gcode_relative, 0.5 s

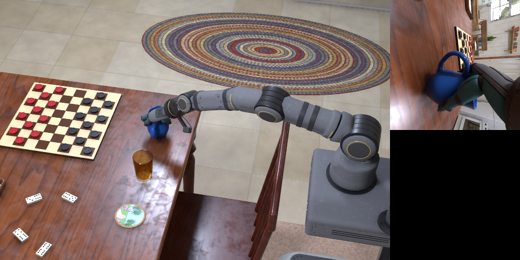R 703 -204 51, 14 -51 -85, 97 26 0, 63, tips 13 -1 106, 18 77 106, 3 72 105. Camera 267 1367 1569, 14 -71 -69, -98 -20 0

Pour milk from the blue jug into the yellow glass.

G91 G1 X-0.1 Y-0.3 Z3.3 A0.0 B0.0 C0.0 S48.0
M100 (index) -0.6 -0.4 -1.0
